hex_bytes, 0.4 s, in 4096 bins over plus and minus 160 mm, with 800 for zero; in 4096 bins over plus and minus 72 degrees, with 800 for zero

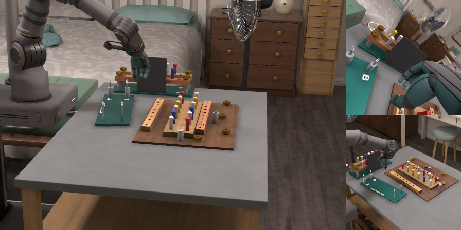R -103 554 1902, 1 100 3, 45 -3 89, 30, tips 13 18 104, 18 61 105, 3 60 106. Base. Camera 662, 1 34 94, 100 -2 0

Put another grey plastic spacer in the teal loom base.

4F37DB8017F27F29D1A09800800800800800800800800800800800800
